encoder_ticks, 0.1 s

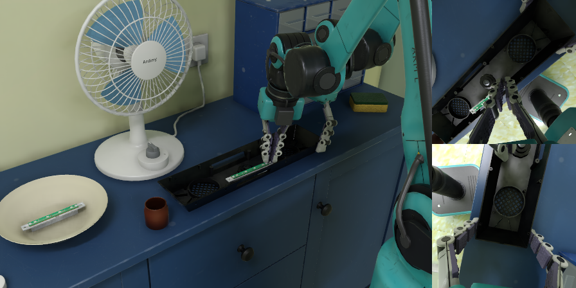R joints 26 28 157 14 92 -97, 406 -290 23, 8 23 -97, 95 -32 0, 100. L joints -40 29 145 -1 79 -9, 423 -147 50, 16 -10 -98, -76 -65 -5, 5. Torso joints 114. Camera 37 644 599, 48 -71 -52, -83 -56 0
2339,2365,3836,2208,3089,947,100,1588,2380,3696,2031,2950,1942,5,114

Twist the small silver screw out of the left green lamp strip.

2339,2364,3835,2208,3089,950,96,1571,2389,3691,1990,2968,2213,0,114
